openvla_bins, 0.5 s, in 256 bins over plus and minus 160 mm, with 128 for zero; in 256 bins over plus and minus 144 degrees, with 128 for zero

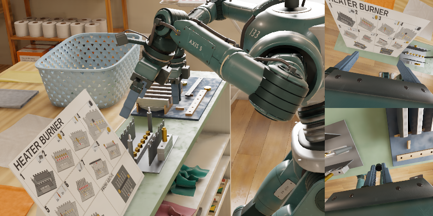R 48 -30 1789, 5 92 40, 29 -40 87, 17. L -66 -14 1239, -41 79 46, 25 -39 89, 110. Base. Camera 792, -5 -92 -40

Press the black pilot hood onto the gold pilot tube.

108 142 40 128 127 128 0 128 128 128 128 128 128 255 128 128 128
